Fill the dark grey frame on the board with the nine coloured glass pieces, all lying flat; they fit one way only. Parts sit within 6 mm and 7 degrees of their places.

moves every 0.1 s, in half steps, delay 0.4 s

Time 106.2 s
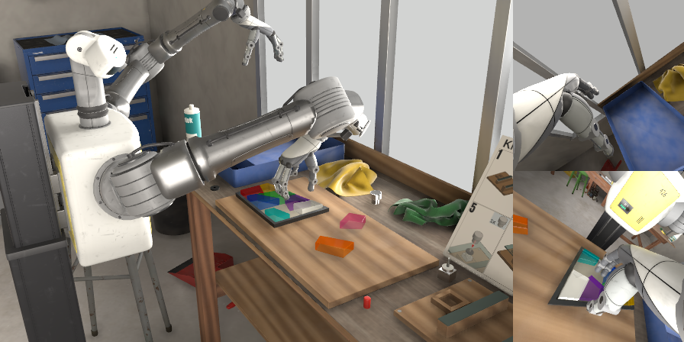C522 R524648580501600501407501463063t512512634i526590636m507590635r489543571e532572513 L502583689500600500411500455104t509510633i525388635m506387635r489387631e405581685

R577508431500558500500
R552512452498540500500
R530510472498524498500
R512506487500510498500
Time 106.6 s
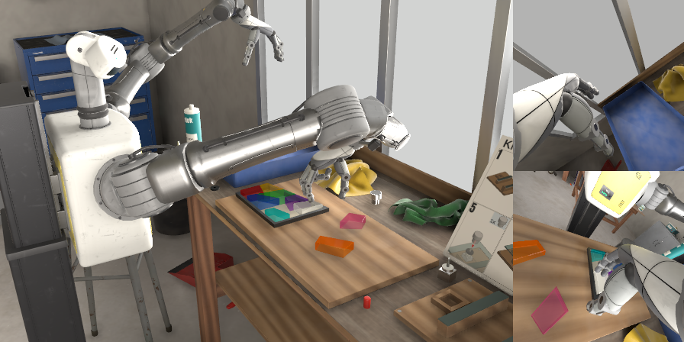C522 R542646564500600500400500509062t512512634i526590636m507590635r489543572e535572491 L502583689500600500411500455104t509510633i525388635m506387635r489387631e405581685

hold
hold
hold
hold
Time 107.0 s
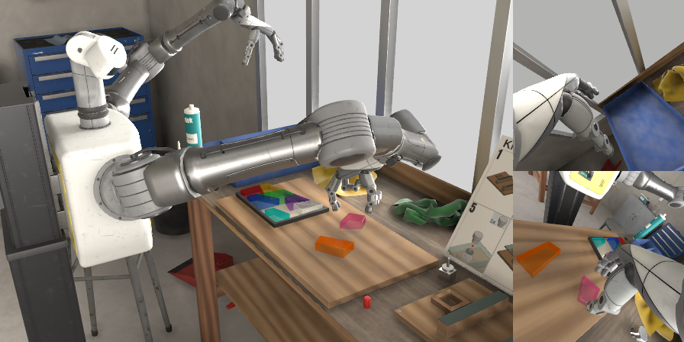C522 R555649553500600499408501540062t512512634i526590636m507590635r489543572e535574479 L502583689500600500411500455104t509510633i525388635m506387635r489387631e405581685

hold
R498498500
hold
R498498500
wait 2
R498512498
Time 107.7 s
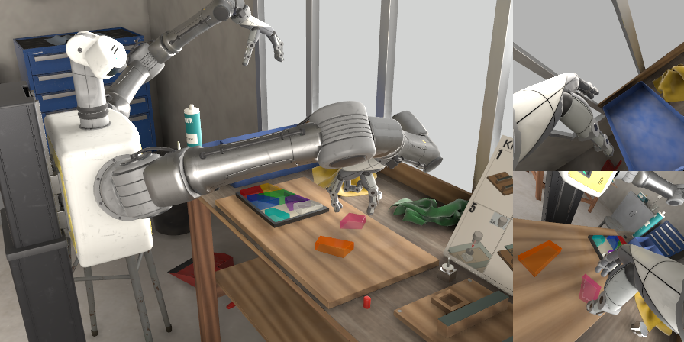C522 R555649553501600500409501541062t512512634i526590636m507590635r489543572e535574478 L502583689500600500411500455104t509510633i525388635m506387635r489387631e405581685

R498524498
R499530496
R501524496
R498516498
R498508500
R498504500
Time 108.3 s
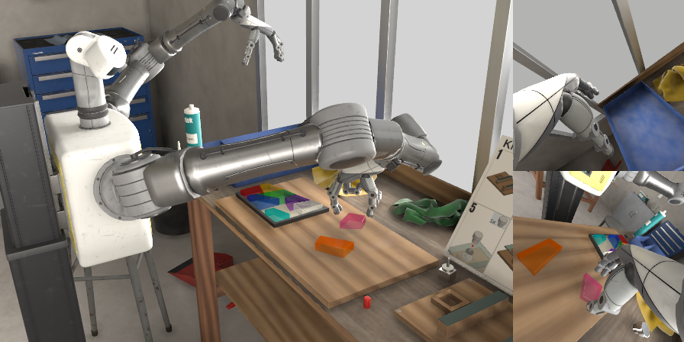C522 R555652553501600500409501541062t512512634i526590636m507590635r489543572e535576478 L502583689500600500411500455104t509510633i525388635m506387635r489387631e405581685

hold
hold
hold
Rt500503500i500497500m500496500
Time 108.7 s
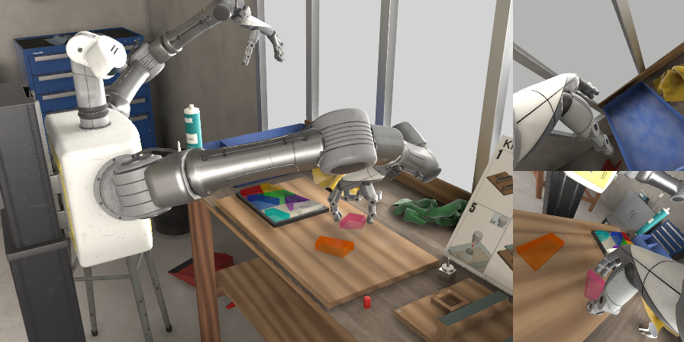C522 R555656553501600500409501541062t512512634i526590636m507590635r489543572e536578478 L502583689500600500411500455104t509510633i525388635m506387635r489387631e405581685

Rt501504500i500496500m500495500
Rt501504500i500495500m500495500
Rt501504500i500495500m500495500
Rt501504500i500495500m500495500
Rt501504500i500495500m500495500
Rt501504500i500494500m500495500
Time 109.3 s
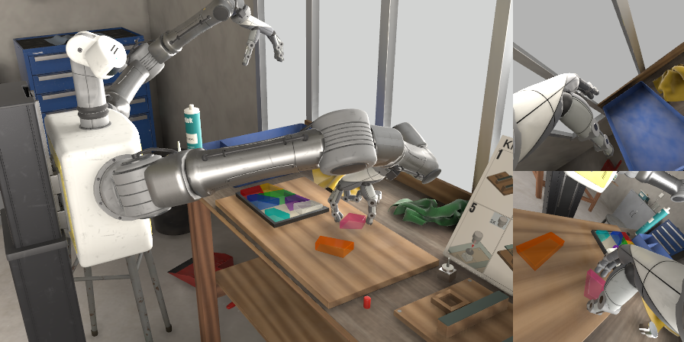C522 R555656553501600500409501541058t512514634i526588636m507587635r489543572e536578478 L502583689500600500411500455104t509510633i525388635m506387635r489387631e405581685

Rt500499500i500499500m500495500
Rt500499500m500495500
Rt500505499i500497499m500498499
Rt501515498i499493499m500496498r500500497
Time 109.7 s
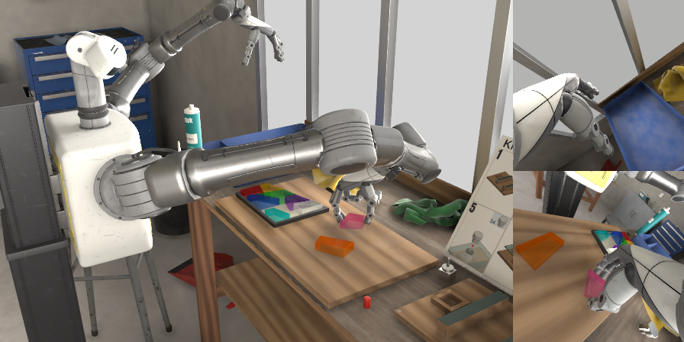C522 R555656553501600500409501541048t513518634i526582636m507581635r489543572e536578478 L502583689500600500411500455104t509510633i525388635m506387635r489387631e405581685

Rt502522496i499489498m500493497
R498498498t502522496m499491497r500500497
Rt502521496i499488498m499490497r500500497
Rt502521496r500500497
Rt501521496r500500497
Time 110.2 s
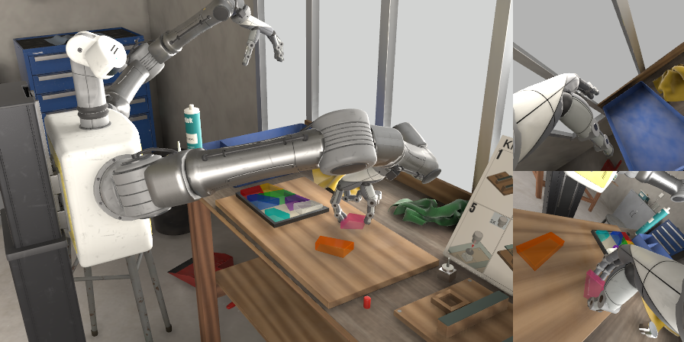C522 R555656553501600500409501541045t513518634i526580635m507578635r489543571e536578478 L502583689500600500411500455104t509510633i525388635m506387635r489387631e405581685

Rt501521496r500500497
R498494498t501521496r500501497
R498484498t501521496r500501497
R498472498t501521496r500501497
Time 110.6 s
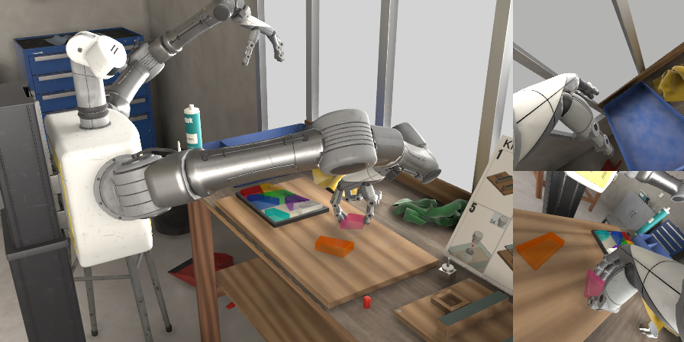C522 R555656553501600500409501541043t513520634i526580635m507578635r489544566e536578478 L502583689500600500411500455104t509510633i525388635m506387635r489387631e405581685

R498460498t501522496i499489498r500501498e495480505
R490458503500504500500t501522496
R475460509500512500500t501522496r500502499
R451468518502524502500t501521496
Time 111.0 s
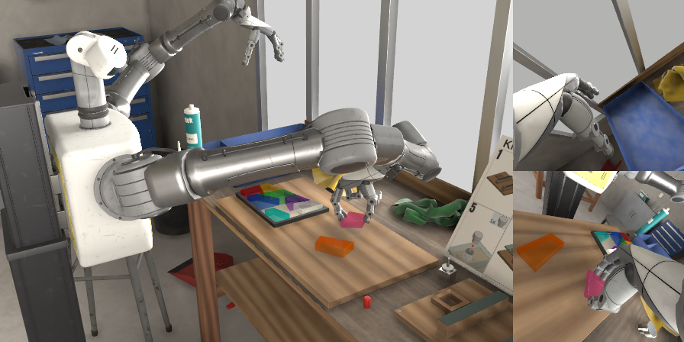C522 R555654553501600500409501541043t513519634i526580635m507577635r489544563e536578478 L502583689500600500411500455104t509510633i525388635m506387635r489387631e405581685

R424476527505536505500t501521496
R401486536507546505500t501521496m500491498
R384496544507556505500t501521496
R384502544507556507500t501521496
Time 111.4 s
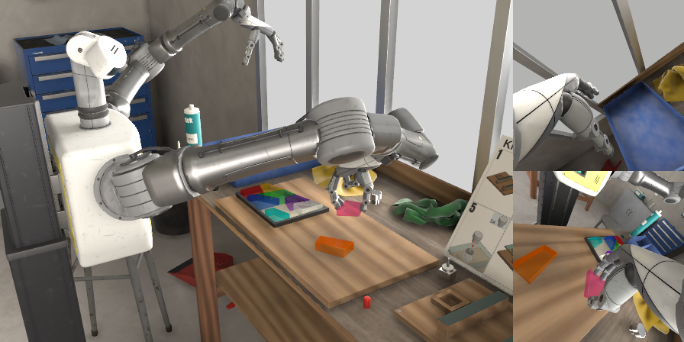C522 R552646554501600500411501546043t513520634i526580635m507577635r489546561e534572477 L502583689500600500411500455104t509510633i525388635m506387635r489387631e405581685

R394508537507550507500t501521496e488480484
R420512528507538507500t501521496e494486497
R445516519505526505500t501521496
R471514508503514504500t501521496
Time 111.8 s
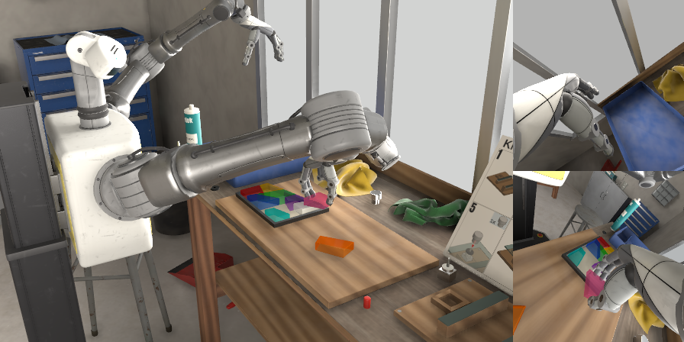C522 R531645562499600503432497574043t513520634i526580635m507578635r489547560e531567468 L502583689500600500411500455104t509510633i525388635m506387635r489387631e405581685

R488508502t501521496
Rt501521496
R498498498t501521496
Rt501521496
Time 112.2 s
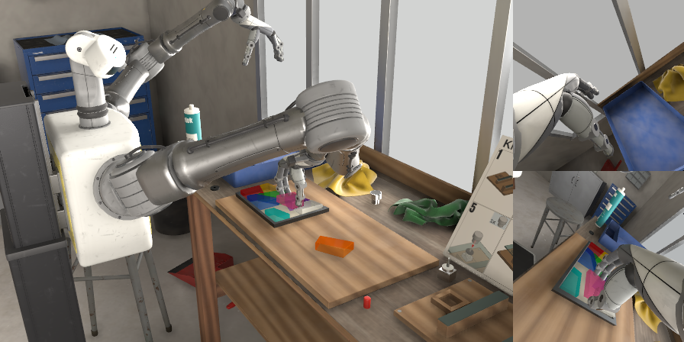C522 R516648568496600507453492588043t513520634i526580635m507578636r489547560e529563466 L502583689500600500411500455104t509510633i525388635m506387635r489387631e405581685

Rt501521496
Rt501521496
R498502498t501521496
R499508496t501521496
R499510496t501521496
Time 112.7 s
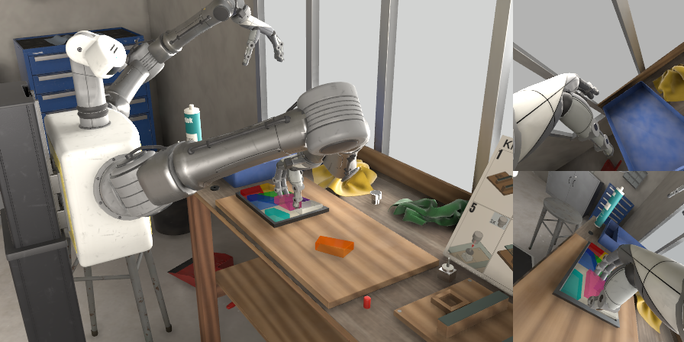C522 R515648568495600507453491588043t513520634i526580635m507578636r489547560e529563466 L502583689500600500411500455104t509510633i525388635m506387635r489387631e405581685

R500510498t501521496
R498510498t501521496
R498510498t501521496
R498510498t501521496
R498510498t501521496
